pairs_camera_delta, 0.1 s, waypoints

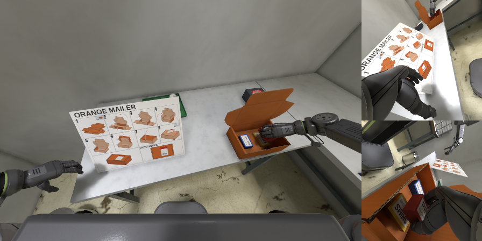R 444 70 620, -10 16 98, -98 15 -13, 40, tips 13 11 104, 17 64 105, 3 64 105, -10 64 102, -23 60 92. L -396 209 424, 0 62 78, -67 58 -46, 66, tips 12 0 105, 18 -79 105, 3 -78 105, -11 -79 102, -23 -80 90. Base. Head 0 52. Camera 1450, 0 -62 -78

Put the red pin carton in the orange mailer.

R: position x=+2 y=+22 z=+25 rotation rx=+0.2 ry=+0.4 rz=-0.1 grip=-15 thumb thumb_x=+0 thumb_y=+19 thumb_z=-3 index index_x=+0 index_y=-10 index_z=-2 middle middle_x=+0 middle_y=-7 middle_z=-2 ring ring_x=+0 ring_y=-2 ring_z=-1 little little_x=+0 little_y=+0 little_z=+0 | L: position x=+0 y=+0 z=+0 rotation rx=+0.2 ry=+0.3 rz=+0.4 grip=+1 thumb thumb_x=+0 thumb_y=+0 thumb_z=+0 index index_x=+0 index_y=+0 index_z=+0 middle middle_x=+0 middle_y=-1 middle_z=+1 ring ring_x=+0 ring_y=+0 ring_z=+0 little little_x=+0 little_y=+0 little_z=+0 | base forward=+0 left=+0 turn_left=-0.1 | head pan=+0.6 tilt=-0.4
